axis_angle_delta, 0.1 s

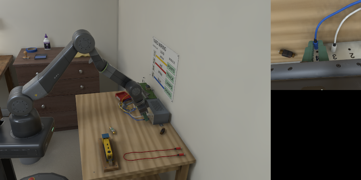R 717 103 41, 38 7 -92, -19 98 0, 10. Base. Camera 533 -1015 815, 9 88 -46, 100 -8 4

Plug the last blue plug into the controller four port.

position: 0.2 0.0 -0.2; rotation: -0.44 -0.31 0.84 0.3; gripper: 0.0
base: 0.0 0.0 0.0
